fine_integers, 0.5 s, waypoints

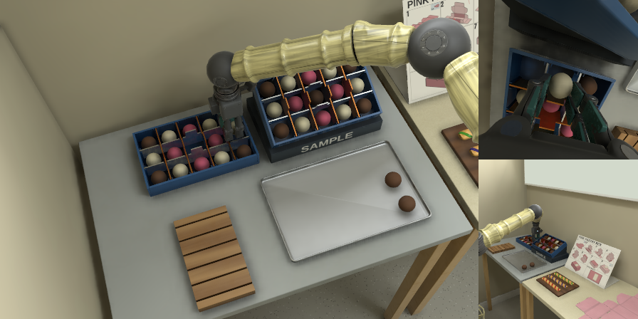R 951 -168 929, 0 0 -100, -88 47 0, 38. Base. Camera 289 387 2100, 41 -35 -84, -72 -69 -6
95085,-16787,92941,-16189,26880,44,3838,0,0,0

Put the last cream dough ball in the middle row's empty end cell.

95026,-16781,92396,-16312,26806,20,6472,-1,1,-4
